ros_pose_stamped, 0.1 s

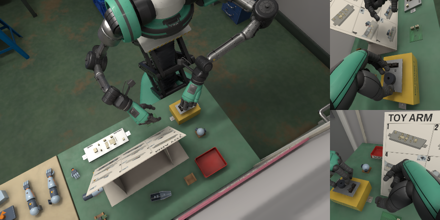R 404 -260 153, 1 65 -76, 100 -1 1, 26, tips 15 18 124, 15 75 125, 6 43 74, -10 40 66, -21 39 60. L 409 -92 103, 1 2 -100, -49 87 1, 33, tips 15 -23 124, 24 -71 126, 6 -70 125, -9 -40 64, -21 -39 57. Base. Camera 789 -367 1070, -38 15 -91, 49 87 -6
right_pose: {position: {x: 0.4038, y: -0.2603, z: 0.1534}, orientation: {x: -0.665, y: -0.662, z: -0.247, w: 0.242}}
right_gripper: {position: 0.0260}
right_thumb: {thumb_x: 0.0151, thumb_y: 0.0184, thumb_z: 0.1242}
right_index: {index_x: 0.0152, index_y: 0.0754, index_z: 0.1253}
right_middle: {middle_x: 0.0062, middle_y: 0.0434, middle_z: 0.0744}
right_ring: {ring_x: -0.0101, ring_y: 0.0402, ring_z: 0.0662}
right_little: {little_x: -0.0215, little_y: 0.0392, little_z: 0.0598}
left_pose: {position: {x: 0.4095, y: -0.0915, z: 0.1035}, orientation: {x: -0.255, y: 0.967, z: 0.008, w: 0.005}}
left_gripper: {position: 0.0325}
left_thumb: {thumb_x: 0.0148, thumb_y: -0.0229, thumb_z: 0.1244}
left_index: {index_x: 0.0237, index_y: -0.0706, index_z: 0.1259}
left_middle: {middle_x: 0.0058, middle_y: -0.0702, middle_z: 0.1252}
left_ring: {ring_x: -0.0094, ring_y: -0.0399, ring_z: 0.0639}
left_little: {little_x: -0.0213, little_y: -0.0394, little_z: 0.0566}
base: {forward: 0.0000, left: 0.0000, turn_left: 0.000}

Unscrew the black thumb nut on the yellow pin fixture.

right_pose: {position: {x: 0.4039, y: -0.2605, z: 0.1533}, orientation: {x: -0.665, y: -0.661, z: -0.248, w: 0.242}}
right_gripper: {position: 0.0256}
right_thumb: {thumb_x: 0.0147, thumb_y: 0.0188, thumb_z: 0.1246}
right_index: {index_x: 0.0152, index_y: 0.0756, index_z: 0.1255}
right_middle: {middle_x: 0.0059, middle_y: 0.0435, middle_z: 0.0741}
right_ring: {ring_x: -0.0102, ring_y: 0.0406, ring_z: 0.0660}
right_little: {little_x: -0.0212, little_y: 0.0390, little_z: 0.0590}
left_pose: {position: {x: 0.4111, y: -0.0924, z: 0.1041}, orientation: {x: -0.079, y: 0.997, z: 0.003, w: 0.007}}
left_gripper: {position: 0.0318}
left_thumb: {thumb_x: 0.0152, thumb_y: -0.0227, thumb_z: 0.1244}
left_index: {index_x: 0.0235, index_y: -0.0703, index_z: 0.1259}
left_middle: {middle_x: 0.0057, middle_y: -0.0703, middle_z: 0.1252}
left_ring: {ring_x: -0.0104, ring_y: -0.0399, ring_z: 0.0659}
left_little: {little_x: -0.0213, little_y: -0.0395, little_z: 0.0575}
base: {forward: 0.0001, left: 0.0000, turn_left: 0.000}
